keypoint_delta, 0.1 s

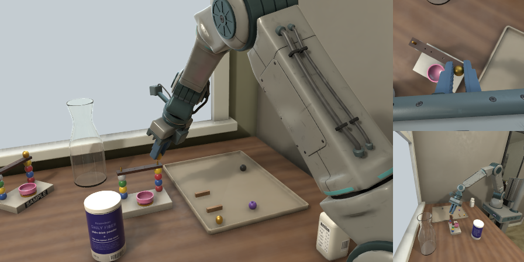R -110 402 887, -41 86 31, 60 0 80, 16. Base. Camera 541, -1 36 93, 100 2 0

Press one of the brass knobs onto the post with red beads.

R496505504504500507495500495 B500500500
